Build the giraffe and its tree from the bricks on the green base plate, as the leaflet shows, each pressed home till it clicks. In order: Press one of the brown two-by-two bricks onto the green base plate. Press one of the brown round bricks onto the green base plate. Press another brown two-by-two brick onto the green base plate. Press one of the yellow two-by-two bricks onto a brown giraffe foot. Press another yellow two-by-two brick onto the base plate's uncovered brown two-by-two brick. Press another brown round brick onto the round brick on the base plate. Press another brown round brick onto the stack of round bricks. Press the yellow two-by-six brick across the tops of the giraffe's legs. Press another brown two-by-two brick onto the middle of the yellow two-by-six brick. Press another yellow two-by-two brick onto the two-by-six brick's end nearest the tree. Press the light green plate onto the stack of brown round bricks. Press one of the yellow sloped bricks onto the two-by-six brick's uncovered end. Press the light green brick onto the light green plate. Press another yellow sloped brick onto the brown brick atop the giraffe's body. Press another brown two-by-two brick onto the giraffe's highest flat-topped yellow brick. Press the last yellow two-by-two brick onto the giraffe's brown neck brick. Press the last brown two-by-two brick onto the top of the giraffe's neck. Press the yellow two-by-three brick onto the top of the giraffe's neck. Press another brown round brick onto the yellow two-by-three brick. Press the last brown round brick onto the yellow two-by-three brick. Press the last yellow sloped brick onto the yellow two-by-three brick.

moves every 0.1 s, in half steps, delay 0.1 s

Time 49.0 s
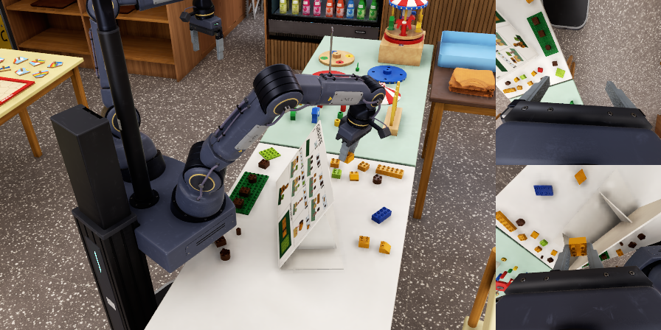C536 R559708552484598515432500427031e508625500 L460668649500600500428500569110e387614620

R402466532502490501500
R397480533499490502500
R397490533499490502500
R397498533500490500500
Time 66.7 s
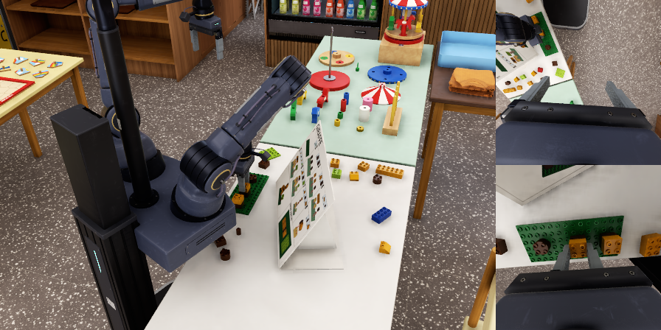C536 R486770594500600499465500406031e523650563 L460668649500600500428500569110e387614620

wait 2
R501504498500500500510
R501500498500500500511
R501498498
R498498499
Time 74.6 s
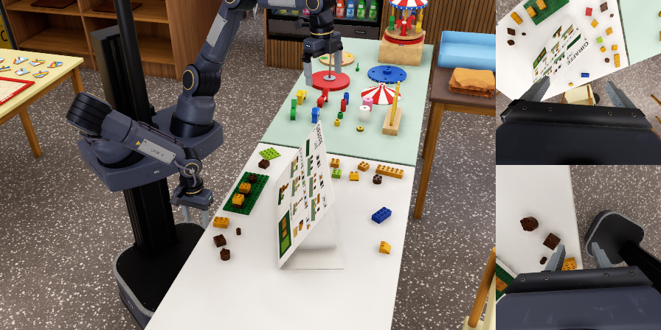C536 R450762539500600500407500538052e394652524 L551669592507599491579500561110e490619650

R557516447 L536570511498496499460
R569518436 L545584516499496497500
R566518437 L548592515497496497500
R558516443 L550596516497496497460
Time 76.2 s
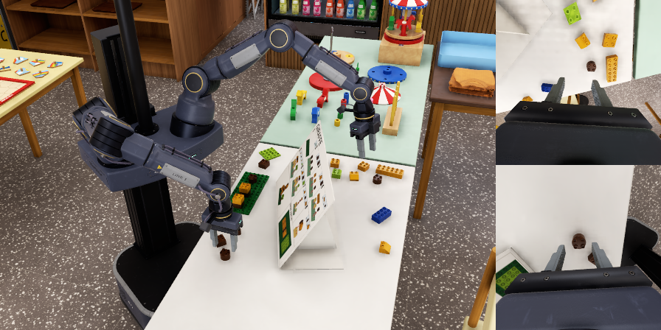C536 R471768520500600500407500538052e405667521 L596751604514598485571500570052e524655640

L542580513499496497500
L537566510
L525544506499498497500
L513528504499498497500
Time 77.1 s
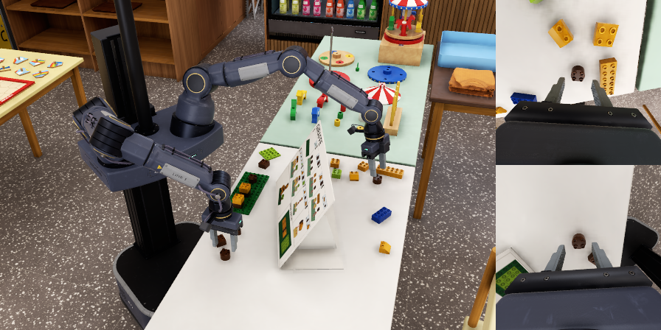C536 R471768520500600500407500538052e405667521 L605768607516598485569500572052e531673639

L498498499
L498502499
L499526497
L499546497500500500471
L499540497
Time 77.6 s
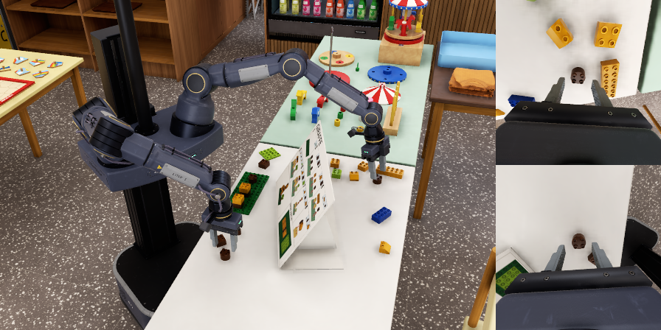C536 R471768520500600500407500538052e405667521 L605774606516598485569500572052e532677638

L496520499
L496504501
hold
hold
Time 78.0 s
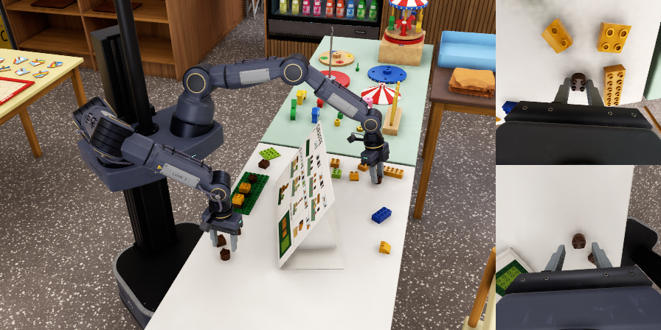C536 R471768520500600500407500538052e405667521 L605777606516598485569500572030e532679638

L498500499500502500490
hold
L496488501501496498500
L493466502501490498500
L483444507500482500500
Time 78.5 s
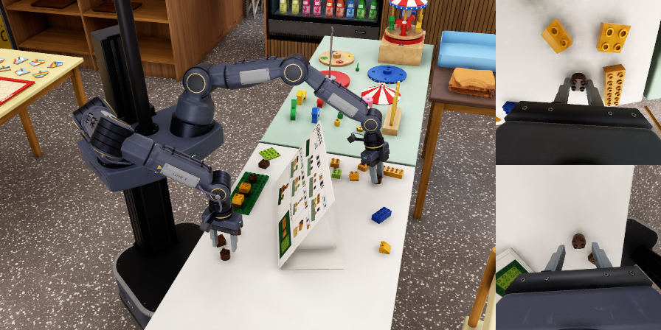C536 R471769520500600500407500538052e405667521 L605775606517598485568499573030e531676638

L464436516500472500500
L445446522500466500500
L433462527500464500500
L425478533500462500500
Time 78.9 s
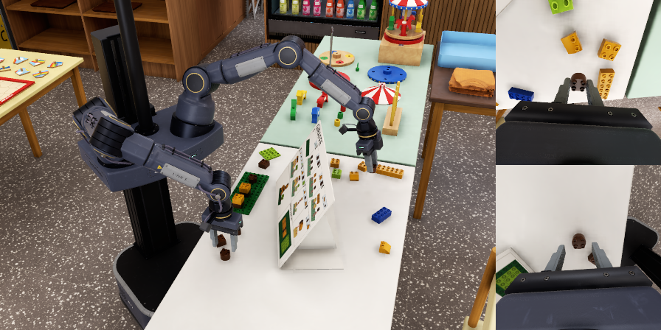C536 R471768520500600500407500538052e405667521 L596763610520597489550500586030e525657638

L422490534499462502500
L420496534499464502500
L420498534502464501500
L420498534502464501500
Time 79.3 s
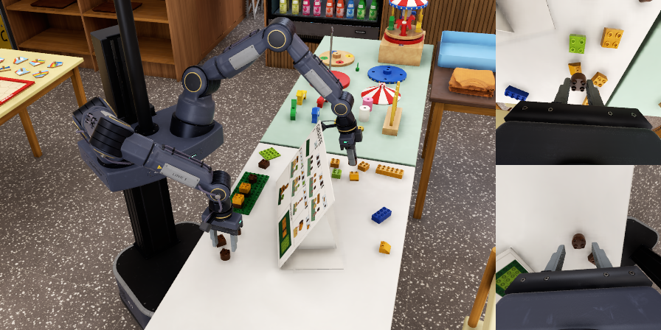C536 R471768520500600500407500538052e405667521 L580762617522597494524500597030e516644636

L420498534500464500500
L422498534500464500500
L420498534500462500500
L419498531500462500500
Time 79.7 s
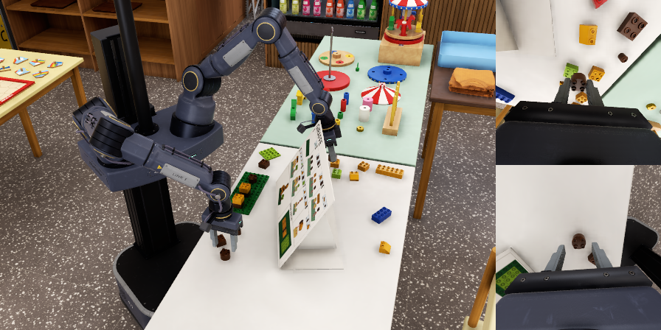C536 R471768520500600500407500538052e405667521 L563762624523597501496500600030e508637631

L418498529502464501500
L419498523501464503500
L417498518499462502500
L415498511500464500500
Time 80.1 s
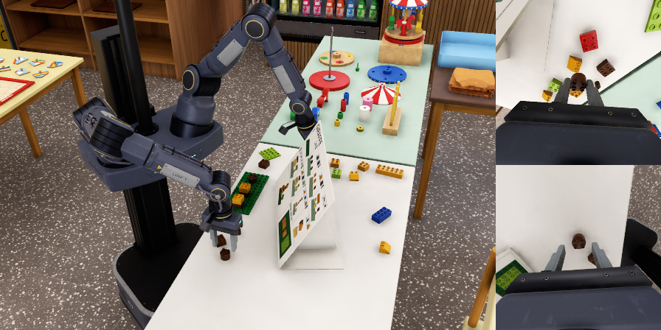C536 R471768520500600500407500538052e405667521 L545762630521598507468500595030e500632625

L417498503500464500500
L416500494500462500500
L416500486502464501500
L416498480502464501500
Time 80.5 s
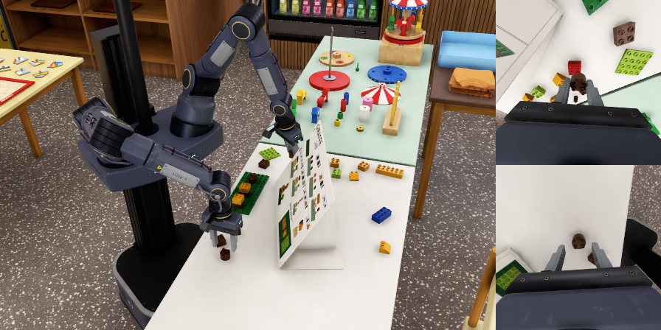C536 R471768520500600500407500538052e405667521 L527762630518597513443500582030e489630614

L421498471500464500500
L425500466500464500500
L425500459500464500500
L425500458500464500500
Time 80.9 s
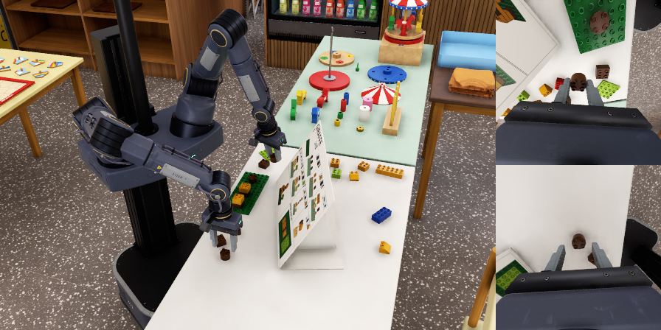C536 R471768520500600500407500538052e405667521 L510761623514597518422500563030e473631602

L427502458499464502500
L437510466497466501500
L450522472498472499500
L467530483500480500500
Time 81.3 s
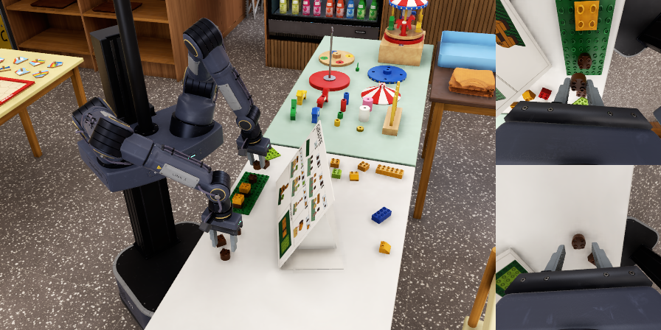C536 R471768520500600500407500538052e405667521 L495763615509597521408500540030e459635594

L485528493
L497518501
L501506503
hold
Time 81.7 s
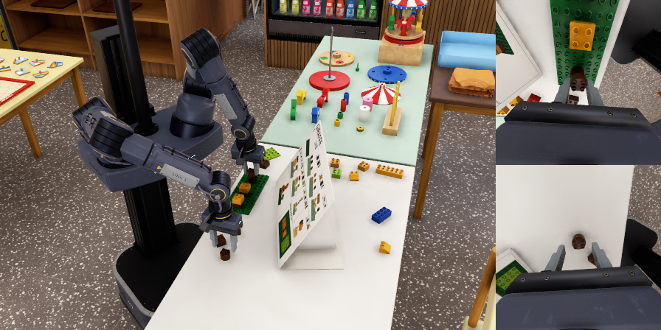C536 R471769520500600500407500538052e405667521 L492768613508597522406500535030e461638592

hold
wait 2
L501500503
hold
L502500501
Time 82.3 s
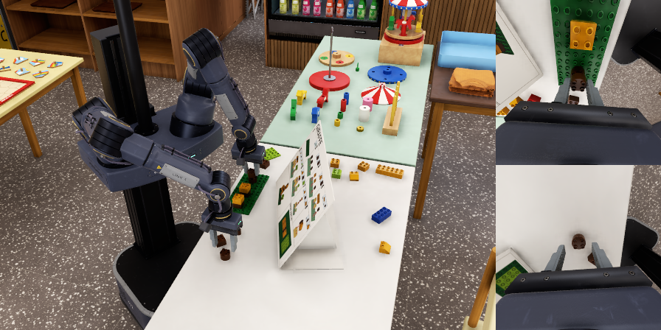C536 R471768520500600500407500538052e405667521 L493768613508597522406500535030e461638592

hold
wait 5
L499500502
L501502503
L501504503
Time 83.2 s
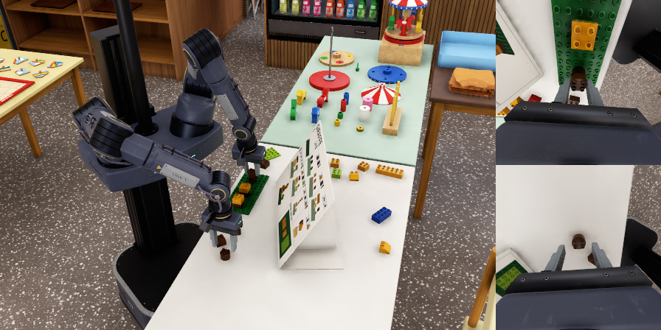C536 R471768520500600500407500538052e405667521 L493769613508597522406500535030e462639591

L499508502
L497512501
L497514501
hold
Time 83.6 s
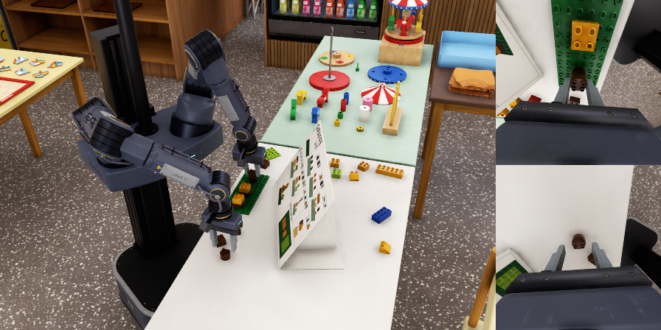C536 R471768520500600500407500538052e405667521 L493770613508597522406500535030e463640590

hold
R499528502e504522495
R497552503500500500471e509538492 L497508501499500502510
R497544501 L497504501499500502508
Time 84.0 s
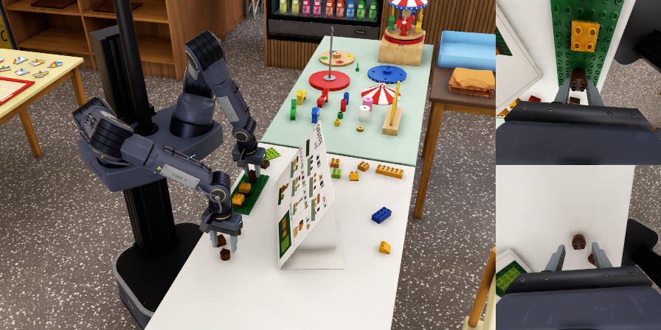C536 R471773520500600500407500538052e406671520 L493770613508597522406500535030e463640590

R500518500 L497500501
R499504502 L499496502
hold
hold
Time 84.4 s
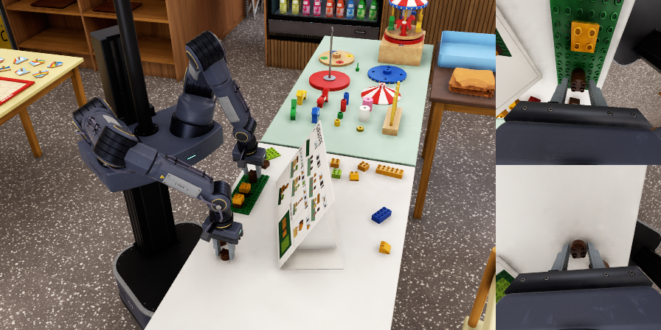C536 R471777520500600500407500538031e407673520 L493770613507597522406500535038e463640591

R499498502500500500490 L499498502500500500503
R499498502500500500490
L499496502
L499476502
L506458506500504500510
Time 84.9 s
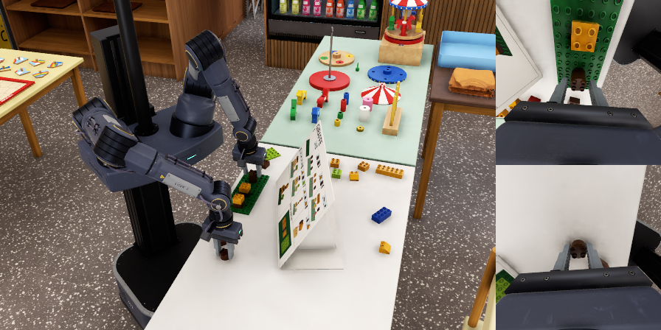C536 R471777520500600500407500538030e407673520 L493769613507597522406499535041e461638592

L536462524501518498500
L566478542503530499500
L582492551503534499500
R501496503 L588500553503536497500
